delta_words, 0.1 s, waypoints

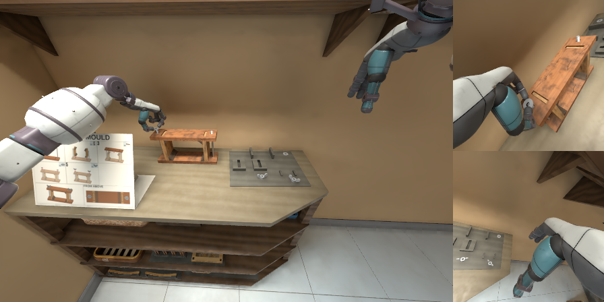R 374 124 428, 0 100 0, 42 0 91, 119, tips 21 -14 152, 30 130 154, 6 130 155. L -362 355 696, 0 100 0, -50 0 -87, 11, tips 24 -36 133, 26 -79 135, 9 -55 85. Camera 547, 0 58 82, 100 0 0

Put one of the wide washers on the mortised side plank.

R right 0 tipaway 0t500500500 L right 1 down 4 away 3 cw 1 close 3t500498500i500502499m500500500
